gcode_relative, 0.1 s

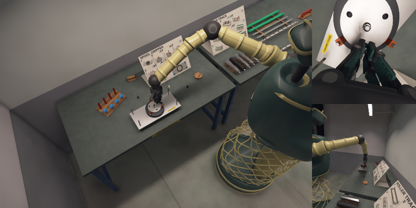R 815 165 963, 1 -1 -100, 96 -26 1, 8. Base. Camera 266 916 2289, 34 -44 -83, -88 -47 -11

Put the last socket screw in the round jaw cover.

G91 G1 X-2.4 Y2.0 Z-0.1 A-0.1 B0.0 C-11.5 S0.0
